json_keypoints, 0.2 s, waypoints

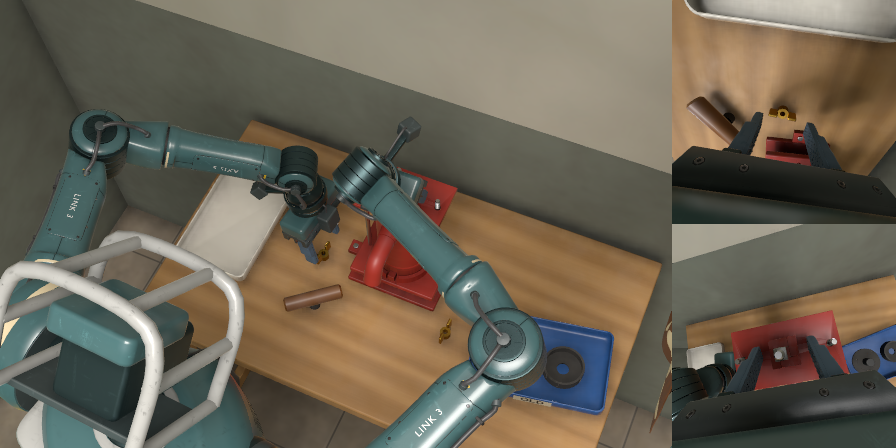R 548 -7 259, 49 8 -87, 17 -99 1, 62. L 493 123 48, 0 -11 -99, 100 6 -1, 57. Base. Camera -92 -484 1532, 36 35 -86, 58 -81 -9
{"right": {"points": [489.8, -16.2, 363.7, 541.6, 33.3, 259.0, 555.2, -47.5, 259.6]}, "left": {"points": [492.9, 136.0, 167.4, 531.3, 125.4, 47.8, 454.2, 120.7, 48.4]}, "base": [0.0, 0.0, 0.000]}

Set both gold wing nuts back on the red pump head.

{"right": {"points": [482.1, -18.7, 374.6, 534.2, 31.2, 270.3, 547.0, -49.7, 270.2]}, "left": {"points": [492.9, 136.0, 167.5, 531.3, 125.4, 47.9, 454.2, 120.8, 48.5]}, "base": [-0.1, -0.1, 0.000]}
